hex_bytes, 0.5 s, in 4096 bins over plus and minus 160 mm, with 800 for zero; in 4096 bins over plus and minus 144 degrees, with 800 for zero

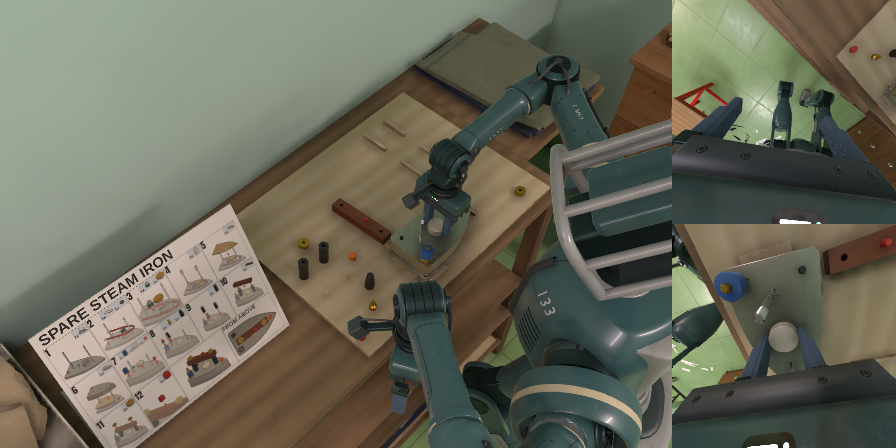R 220 1283 986, 0 100 1, -71 0 70, 38. L 117 1095 543, 0 100 0, 30 0 95, 110. Base. Camera 1361, 0 79 61, 100 0 0

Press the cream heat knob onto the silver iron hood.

8017FE8E17FD801800BFA800800800800800800000800800800
